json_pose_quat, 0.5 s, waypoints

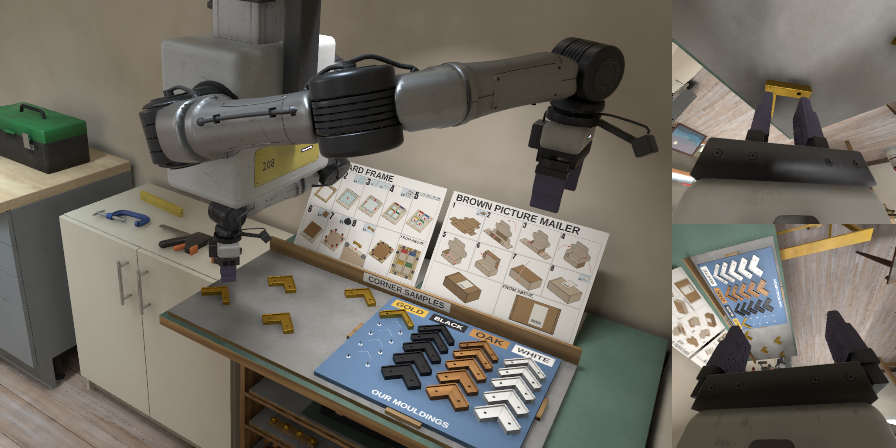R 583 -35 589, 0 0 -100, 0 -100 0, 94. L -195 145 82, 0 0 -100, 71 -71 0, 28. Base. Camera 732 -906 902, -46 78 -43, 84 53 7
{"right": {"position": [0.583, -0.035, 0.589], "rotation": [0.000, -1.000, 0.000, 0.000], "gripper": 0.094}, "left": {"position": [-0.195, 0.145, 0.082], "rotation": [0.000, 0.924, 0.383, 0.002], "gripper": 0.028}, "base": [0.000, 0.000, 0.000]}

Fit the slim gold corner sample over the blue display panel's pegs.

{"right": {"position": [0.584, -0.035, 0.589]}, "left": {"position": [-0.237, 0.127, 0.059], "rotation": [-0.001, 0.922, 0.386, -0.003]}}
